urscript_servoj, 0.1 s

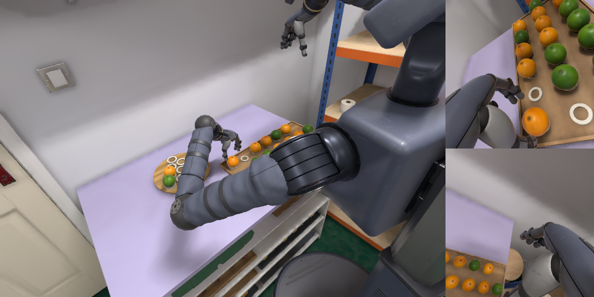R joints 118 27 -76 99 -96 101 -109, 500 -59 453, 0 0 -100, 100 0 0, 96, tips 15 -12 123, 21 106 124, 4 106 125, -13 107 122, -28 104 102. L joints 34 47 -32 105 74 -74 -26, 513 207 86, 0 -1 -100, -50 87 -1, 60, tips 15 -9 124, 24 -84 126, 7 -84 125, -10 -40 66, -21 -39 60. Torso joints 661. Base. Camera -197 464 706, 75 -23 -62, -38 -92 -11
servoj([2.0620, 0.4640, -1.3204, 1.7259, -1.6816, 1.7697, -1.9082]) # right
rq_move(0) # right
set_thumb([0.015, -0.012, 0.123]) # right
set_index([0.021, 0.106, 0.124]) # right
set_middle([0.004, 0.106, 0.125]) # right
set_ring([-0.013, 0.107, 0.122]) # right
set_little([-0.028, 0.104, 0.102]) # right
servoj([0.5997, 0.8179, -0.5547, 1.8239, 1.2985, -1.2863, -0.4576]) # left
rq_move(95) # left
set_thumb([0.015, -0.009, 0.124]) # left
set_index([0.024, -0.084, 0.126]) # left
set_middle([0.007, -0.084, 0.125]) # left
set_ring([-0.010, -0.040, 0.066]) # left
set_little([-0.021, -0.039, 0.060]) # left
set_torso([0.661])
set_base([0.000, 0.000, 0.0000])

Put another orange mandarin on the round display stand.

servoj([0.5953, 0.8177, -0.5548, 1.8210, 1.2981, -1.2816, -0.4628]) # left
rq_move(96) # left
set_thumb([0.015, -0.010, 0.124]) # left
set_little([-0.021, -0.039, 0.059]) # left
set_base([0.000, 0.000, -0.0004])
